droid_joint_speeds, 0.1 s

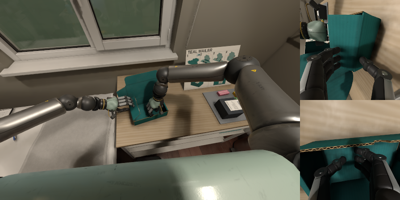R joints 83 25 -106 97 -66 -5 57, 477 -64 23, -3 12 -99, -25 96 12, 19, tips 0 -19 144, 23 19 146, 0 18 147, -23 18 147. L joints 51 62 -78 111 -29 10 52, 489 99 90, 20 -80 -56, -15 54 -83, 47, tips 0 34 145, 23 -32 147, 0 -31 146, -23 -32 146. Torso joints 735. Base. Head -5 55. Camera 122 -4 671, 57 -5 -82, -9 -100 0

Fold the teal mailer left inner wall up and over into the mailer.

[0.00, 0.00, 0.00, 0.00, 0.00, 0.00, 0.00, 0.75, 0.000, 0.000, 0.000, 0.000, 0.000, 0.000, 0.000, 0.000, 0.000, 0.000, 0.000, 0.000, 0.58, -0.53, -0.07, 0.02, -1.18, -0.77, 0.68, 0.61, 0.000, 0.000, 0.000, 0.000, 0.000, 0.000, 0.000, -0.011, -0.003, 0.000, 0.000, 0.000, 0.000, 0.000, 0.000, 0.00, 0.00, 0.00]
